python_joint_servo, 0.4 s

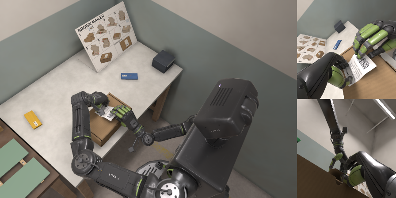R joints 3 12 -51 94 68 58 -69, 466 -31 914, 97 -2 -23, 23 1 97, 22, tips 16 27 123, 21 65 126, 4 64 125, -13 64 122, -28 67 109. L joints 71 13 -77 59 99 -62 -53, 544 -27 895, 0 -1 -100, 0 100 -1, 34, tips 15 -24 124, 21 -72 125, 4 -73 125, -12 -75 122, -27 -77 109. Torso joints 451. Base. Camera 120 381 1883, 22 -52 -83, -82 -55 13
right.servo_j([0.044, 0.201, -0.898, 1.636, 1.181, 1.005, -1.210])
right.gripper.move(0.022)
right.move_thumb(0.016, 0.027, 0.123)
right.move_index(0.021, 0.065, 0.126)
right.move_middle(0.004, 0.064, 0.125)
right.move_ring(-0.013, 0.064, 0.122)
right.move_little(-0.028, 0.067, 0.109)
left.servo_j([1.233, 0.225, -1.345, 1.035, 1.722, -1.090, -0.933])
left.gripper.move(0.034)
left.move_thumb(0.015, -0.024, 0.124)
left.move_index(0.021, -0.072, 0.125)
left.move_middle(0.004, -0.073, 0.125)
left.move_ring(-0.012, -0.075, 0.122)
left.move_little(-0.027, -0.077, 0.109)
torso.move(0.451)
base.move(0.000, 0.000, 0.000)

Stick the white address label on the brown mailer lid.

right.servo_j([0.005, 0.213, -0.904, 1.684, 1.169, 1.010, -1.233])
right.gripper.move(0.027)
right.move_thumb(0.014, 0.022, 0.124)
right.move_index(0.021, 0.064, 0.126)
right.move_little(-0.028, 0.066, 0.109)
left.servo_j([1.231, 0.223, -1.350, 1.031, 1.718, -1.093, -0.933])
left.gripper.move(0.043)
left.move_thumb(0.015, -0.017, 0.125)
left.move_index(0.021, -0.076, 0.126)
left.move_middle(0.004, -0.075, 0.125)
left.move_ring(-0.012, -0.076, 0.122)
